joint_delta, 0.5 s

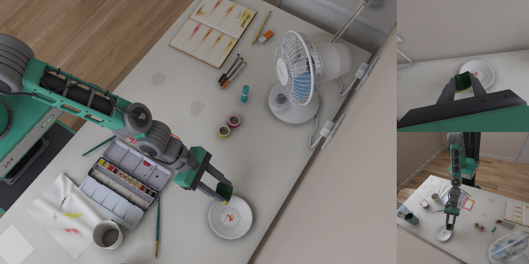R joints -24 33 23 77 11 -2 -170, 742 231 76, 74 11 -66, 16 -99 1, 39. Torso joints 445. Camera 863 -43 1121, -24 34 -91, 83 56 -1

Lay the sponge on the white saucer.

R530624476382530516522499
